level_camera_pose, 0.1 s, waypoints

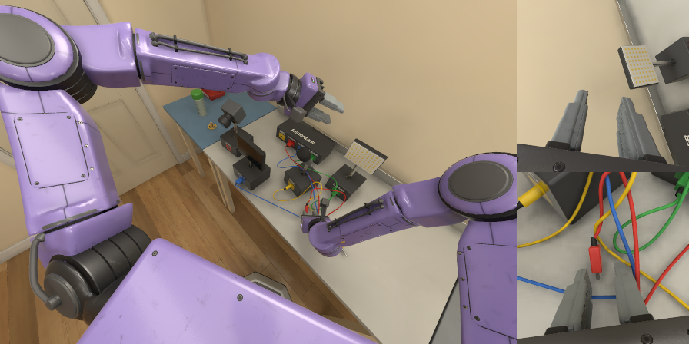R 204 677 275, 6 75 65, 100 -3 -6, 28. L 194 287 398, 90 44 3, -44 89 14, 34. Base. Camera 709, 0 81 58, 100 0 0
R551669319506575565600497494028 L549572349590544503456589514034 B500500500

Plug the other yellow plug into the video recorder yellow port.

R550672321507585553599499488028 L549572349589545502455588515034
